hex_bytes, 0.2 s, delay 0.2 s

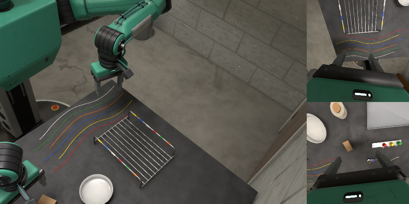R -253 791 288, 0 100 0, -58 0 -82, 110. L -62 723 666, 0 100 0, -84 0 -54, 72. Camera 908, 10 76 65, 99 -13 0

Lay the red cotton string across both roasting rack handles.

8068C27D88008008000009949E38AA7F9804B1F956
